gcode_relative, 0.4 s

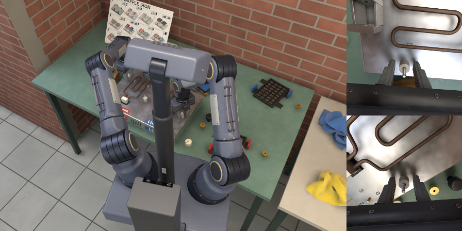R 431 42 904, 0 0 -100, 67 -74 0, 34. L 629 375 904, 1 0 -100, -95 30 -1, 34. Base. Camera -486 -137 2096, 60 15 -79, 22 -98 -1

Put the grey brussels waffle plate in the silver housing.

T1 G91 G1 X2.3 Y-5.0 Z40.8 A-0.1 B0.1 C-1.0 S33.6
T2 G91 G1 X-8.5 Y-12.3 Z42.3 A-0.1 B0.2 C2.5 S34.5
